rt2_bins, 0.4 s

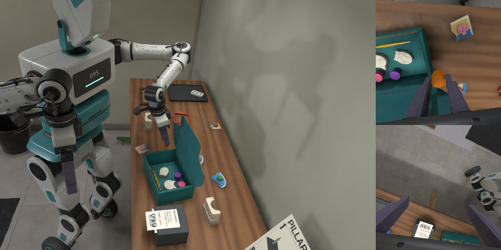R 383 -377 357, 0 0 -100, -77 64 0, 128. L 408 142 121, 18 21 -96, -73 68 1, 30. Base. Camera 850 -768 955, -29 76 -59, 89 44 13

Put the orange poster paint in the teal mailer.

0 128 128 128 128 128 128 0 175 100 128 128 128 131 202 128 128 128
